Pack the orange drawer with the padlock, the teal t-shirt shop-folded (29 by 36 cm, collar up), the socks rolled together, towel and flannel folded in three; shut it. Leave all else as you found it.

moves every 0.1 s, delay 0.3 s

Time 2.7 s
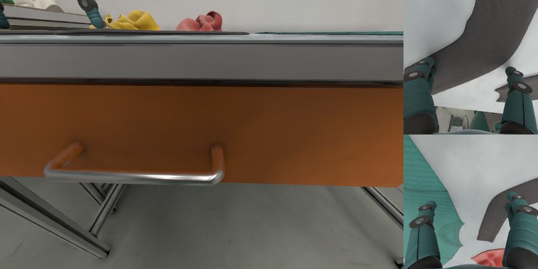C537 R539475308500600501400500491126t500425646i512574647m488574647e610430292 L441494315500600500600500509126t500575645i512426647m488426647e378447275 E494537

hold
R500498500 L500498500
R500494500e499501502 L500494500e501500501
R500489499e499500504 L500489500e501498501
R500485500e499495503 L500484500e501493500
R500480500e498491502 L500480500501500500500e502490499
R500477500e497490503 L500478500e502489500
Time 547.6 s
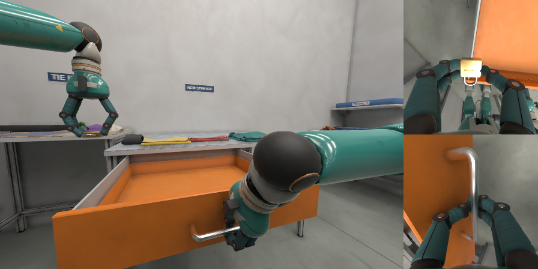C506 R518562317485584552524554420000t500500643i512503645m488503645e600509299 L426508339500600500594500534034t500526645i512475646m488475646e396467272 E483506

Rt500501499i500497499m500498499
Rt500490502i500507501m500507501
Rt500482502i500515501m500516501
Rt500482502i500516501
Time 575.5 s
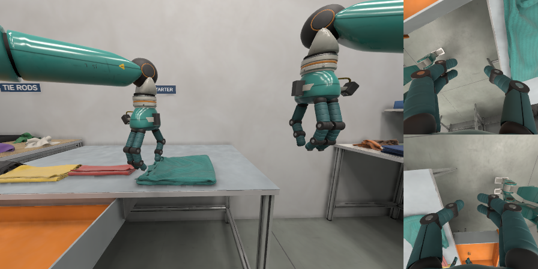C509 R563516321500600500499500400024t500479646i512520647m488520646e609481268 L463534339500600500540500592049t500534645i512468646m488467647e414479282 E500509

B538501486
B546502482
B552502479
B557502477
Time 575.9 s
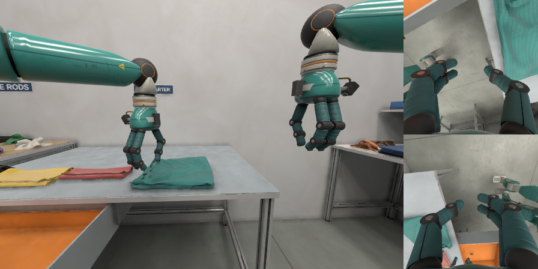C509 R563516321500600500499500400024t500479646i512520647m488520646e609481269 L463534339500600500540500592049t500534645i512468646m488467647e415479285 E500509

B562503476
B565503475
B567502474
B568502474
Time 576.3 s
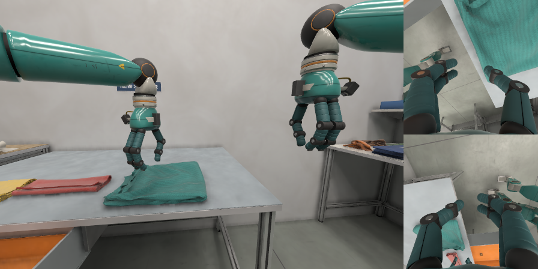C509 R563516321500600500499500400024t500479646i512520647m488520646e609481270 L463534339500600500540500592049t500534645i512468646m488467647e415479286 E500509

B567502474
B565503474
B562503475
B558502477
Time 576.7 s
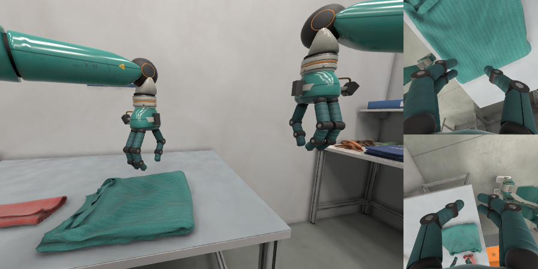C509 R563516321500600500499500400024t500479646i512520647m488520646e609481270 L463534339500600500540500592049t500534645i512468646m488467647e415479286 E500509

B552502480
B545502483
L500499498500500500500 B537502485
B529501488
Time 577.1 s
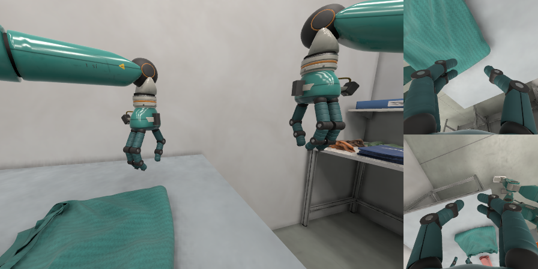C509 R563516321500600500499500400024t500479646i512520647m488520646e609481267 L463534339500600500540500592049t500534645i512468646m488467647e414479281 E500509

B520501492
B511501496
hold
hold
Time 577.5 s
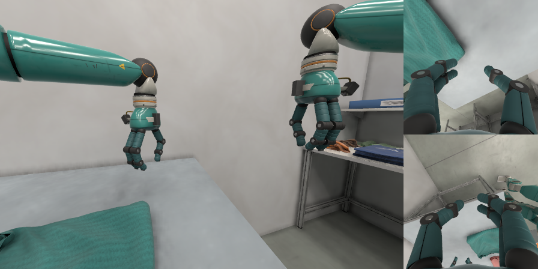C509 R563516321500600500499500400024t500479646i512520647m488520646e609481267 L463534339500600500540500592049t500534645i512468646m488467647e414479281 E500509

hold
hold
hold
hold
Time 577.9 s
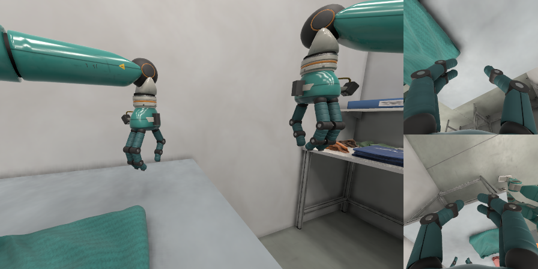C509 R563516321500600500499500400024t500479646i512520647m488520646e609481268 L463534339500600500540500592049t500534645i512468646m488467647e414479282 E500509

hold
hold
E503507
E516529
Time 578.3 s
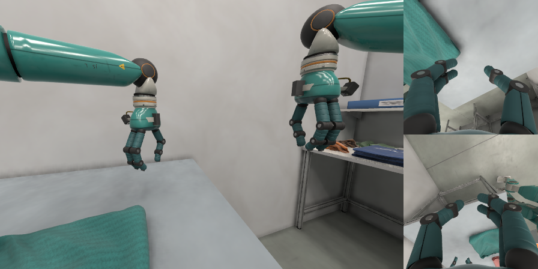C509 R563516321500600500499500400024t500479646i512520647m488520646e609481267 L463534339500600500540500592049t500534645i512468646m488467647e414479282 E500509

E533561
E548588
E555601
E550592
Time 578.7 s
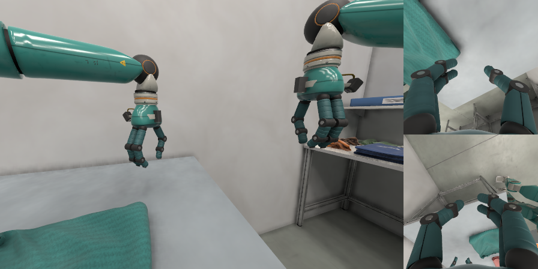C512 R566514318500600500496500400024t500479646i512520647m488520646e610480263 L467532340500600500543500590049t500534645i512468646m488467647e416477284 E502512

E535565
hold
hold
hold
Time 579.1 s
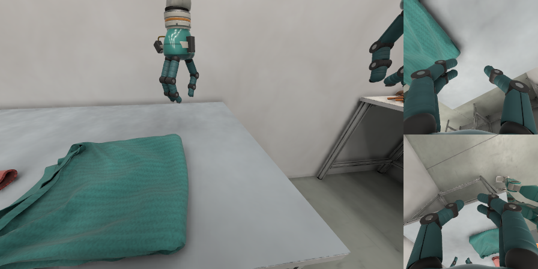C536 R586503303500600500474500403024t500479646i512520647m488520646e617469240 L494521346500600500562500579049t500534645i512468646m488467647e432466303 E515536

hold
hold
hold
R494502499499502501500t500499500i500502500m500502500e500496500 L500501499500502501500
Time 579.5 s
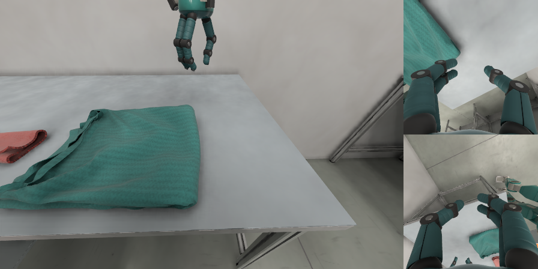C540 R589501300500600500470500405024t500479646i512520647m488520646e617466236 L499519347500600500565500576049t500534645i512468646m488467647e435464306 E517540

R487505497499505502500t500490500i500510500m500510500e500492501 L500502498499503502500
R479507496498508502500t500487500i500513500m500513500e500490501 L500503497498505503500
R473509494497511503500e498489503 L500504496498507503500
R468510494497513504500e497492505 L500504495498509504500
R466511493497513505500e495501507 L500504494498509505500
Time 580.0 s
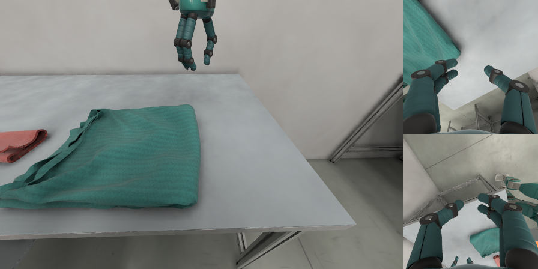C540 R585503300499600499465498406034t500474646i512525647m488524646e617464236 L499520346498600499567502574049t500534645i512468646m488467647e437464307 E517540

R465512492496513505500e494509508 L500506494498509505500
R465511492496514505500e493510508 L499504495498509504500
R465512492496514505500 L499506494498509504500
R465512493497513504500 L500506494498509505500
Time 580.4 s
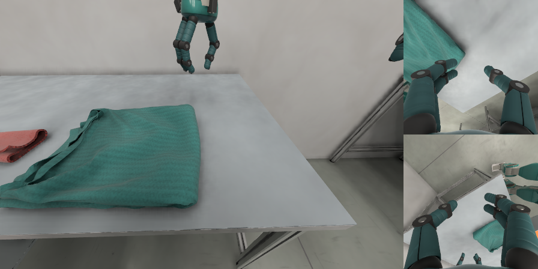C540 R571508297492600495448492415050t500466646i512533647m488533646e615463239 L498522344491600496576509564049t500534645i512468646m488467647e440464307 E517540

R465511493497513504500 L500505495498509505500
R465512493496514505500 L500505495497509505500
R466512493496514505500 L500505494497509505500
R466512492497513504500 L500505494498509504500
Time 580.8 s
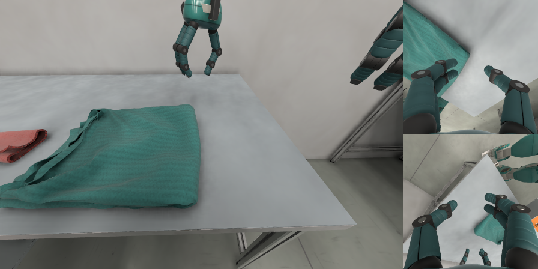C540 R555513294485599493433484428050t500466646i512533647m488533646e611468243 L498524341483598495583517553049t500534645i512468646m488467647e443465306 E517540

R465512492497513504500 L500505495498509504500
R465512492497514505500 L500505494498509505500
R466512493496514505500e488519506 L499505494498509505500
R466512493496513504500 L500505494498510504500e507497499
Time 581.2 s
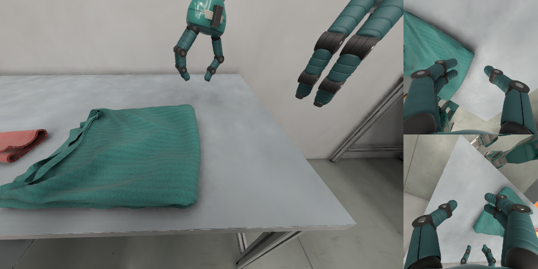C540 R539518291476597492420476444050t500466646i512533647m488533646e607474247 L498526339476597494588524540049t500534645i512468646m488467647e446465306 E517540

R465512492497513504500 L500505494497510504500e508494499
R465511492497514505500 L500505494498509505500e508496500
R465512492497514505500 L499506494498508505500e507500500
R466512492497513504500 L500505494498509505500
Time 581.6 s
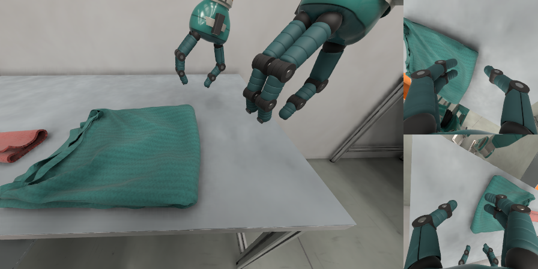C540 R522524287468594493412467466050t500466646i512533647m488533646e601481250 L497529336467594495591533524049t500534645i512468646m488467647e450465305 E517540

R467510493497513504500 L500503495498509504500
R470511493497512504500 L500505494497508504500e506498499
R478508495498509503500 L499504496498506503500e505495499
R485505497499506502500 L500503498499504502500e504495499
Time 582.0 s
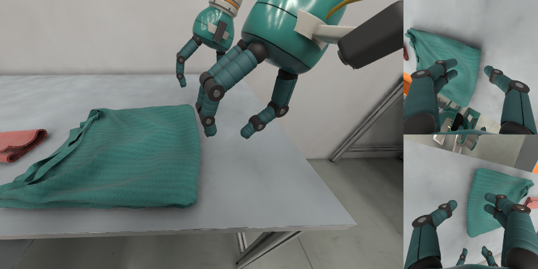C540 R508528284461592496409461483050t500466646i512533647m488533646e594488253 L497530334460592497591540512049t500534645i512468646m488467647e452465305 E517540

R492502499499503501500
R497502499499501501500 L500501499
hold
hold
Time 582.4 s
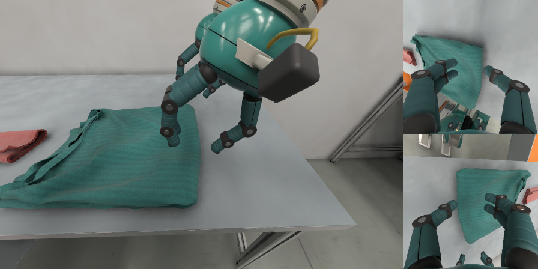C540 R499532282457590498410457496050t500466646i512533647m488533646e591491254 L497532332457590498590544504049t500534645i512468646m488467647e454463305 E517540

R501503499 L500504498
R500507498 L499508497
R500512497 L499513496
R499516496 L499516495
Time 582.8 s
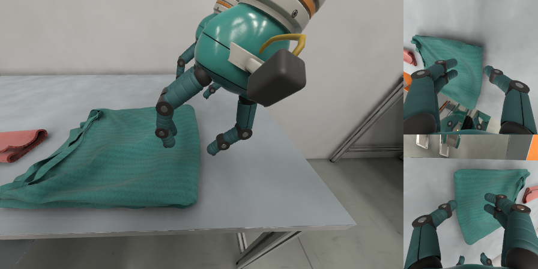C540 R499532282457590498410457496050t500466646i512533647m488533646e591492253 L497532332457590498590543504049t500534645i512468646m488467647e454463305 E517540

R499519496 L498520495
R498520496 L496521496
R497519497 L496520497
R497517498 L496517497
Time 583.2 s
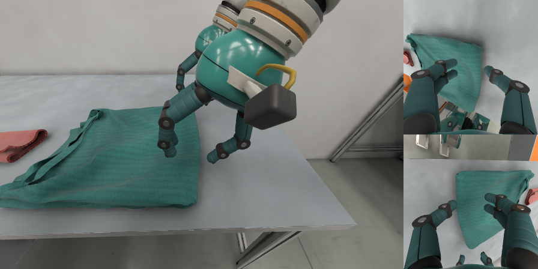C540 R498539281457590498410457496050t500466646i512533647m488533646e591495252 L496539330457590498590543504049t500534645i512468646m488467647e454467305 E517540

R497514498 L496514498
R498510499 L497510499
R499505500 L498505500
hold
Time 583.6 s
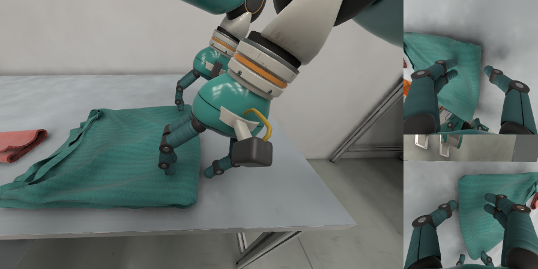C540 R497546280457590498410456496050t500466646i512533647m488533646e590500250 L494546329456590498590544504049t500534645i512468646m488467647e453471305 E517540

hold
hold
hold
R500501500
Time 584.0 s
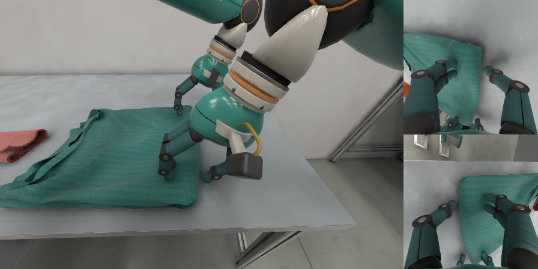C540 R497548280457590498410457496050t500466646i512533647m488533646e589500250 L494548329457590498590543504049t500534645i512468646m488467647e452472305 E517540

L500501500
R500501500
R500501500
hold
R500502500
hold
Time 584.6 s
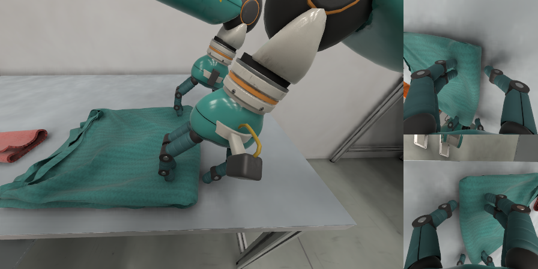C540 R497548280457590498410457496050t500466646i512533647m488533646e589500250 L494548329457590498590543504049t500534645i512468646m488467647e452472305 E517540

R500501500 L500501500
R500501500
R500502500
hold
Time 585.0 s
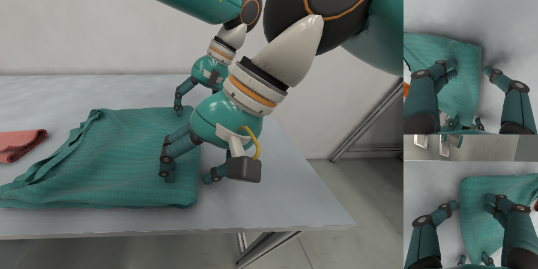C540 R497549279457590498410457496050t500466646i512533647m488533646e589501249 L494548329457590498590543504049t500534645i512468646m488467647e452472305 E517540

R499501500
hold
R500500500
hold
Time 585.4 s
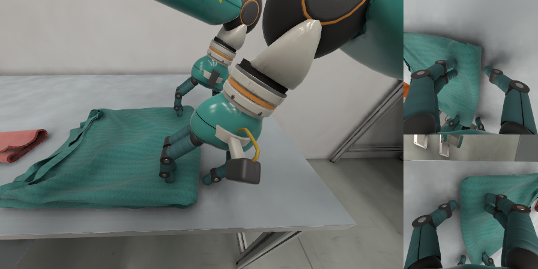C540 R497549279457590498410457496050t500466646i512533647m488533646e589501249 L494549329457590498590543504049t500534645i512468646m488467647e452472304 E517540

hold
R500501500 L500501500
hold
R500502500 L500502500
R500502500 L500502500
R500503500 L500503500
